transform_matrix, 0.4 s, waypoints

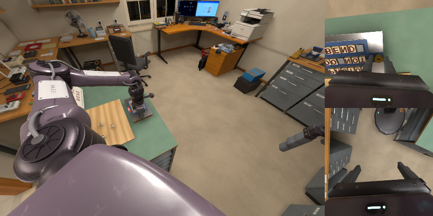R 387 -217 380, 0 0 -100, 0 100 0, 110. L 406 426 55, 0 0 -100, -60 -80 0, 33. Base. Head 35 50. Camera 118 46 662, 52 37 -77, 57 -82 0
right matrix: -1.000 0.001 -0.002 0.387 0.001 1.000 -0.001 -0.217 0.002 -0.001 -1.000 0.380; gripper: 0.110
left matrix: 0.797 -0.603 0.002 0.406 -0.603 -0.797 0.000 0.426 0.001 -0.002 -1.000 0.055; gripper: 0.033
base: 0.000 0.000 0.000
head: 0.612 0.873

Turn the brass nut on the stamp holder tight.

right matrix: -1.000 0.001 -0.001 0.387 0.001 1.000 0.000 -0.217 0.001 0.000 -1.000 0.380
left matrix: 0.974 0.225 -0.001 0.407 0.225 -0.974 -0.001 0.427 -0.001 0.000 -1.000 0.055
head: 0.610 0.873
